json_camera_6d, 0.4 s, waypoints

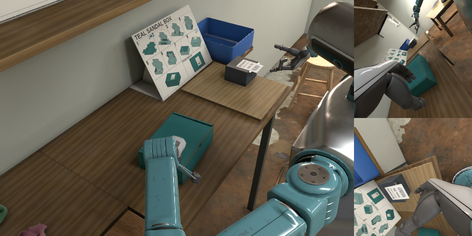R 414 -250 1427, -99 -10 14, 1 78 62, 70, tips 15 -11 123, 15 105 124, 6 44 75. L -13 131 926, -12 65 75, -27 71 -65, 56, tips 15 -11 124, 21 -83 125, 4 -82 125. Base. Camera 853, -1 -78 -62
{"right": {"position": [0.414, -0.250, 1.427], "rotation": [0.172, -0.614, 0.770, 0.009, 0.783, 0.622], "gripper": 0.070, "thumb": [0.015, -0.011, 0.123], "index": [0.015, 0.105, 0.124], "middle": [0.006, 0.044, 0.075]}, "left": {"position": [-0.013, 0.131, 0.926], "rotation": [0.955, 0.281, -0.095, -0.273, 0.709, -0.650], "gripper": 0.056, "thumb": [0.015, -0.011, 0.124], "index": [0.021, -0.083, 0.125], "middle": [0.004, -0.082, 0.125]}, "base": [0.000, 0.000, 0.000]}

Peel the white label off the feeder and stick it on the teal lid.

{"right": {"position": [0.407, -0.245, 1.441], "rotation": [0.172, -0.614, 0.770, 0.008, 0.783, 0.622], "gripper": 0.040, "thumb": [0.015, 0.011, 0.125], "index": [0.015, 0.085, 0.126], "middle": [0.006, 0.044, 0.075]}, "left": {"position": [-0.013, 0.131, 0.926], "rotation": [0.955, 0.281, -0.095, -0.273, 0.709, -0.650], "gripper": 0.056, "thumb": [0.015, -0.011, 0.124], "index": [0.021, -0.083, 0.125], "middle": [0.005, -0.083, 0.125]}, "base": [0.000, 0.000, 0.000]}
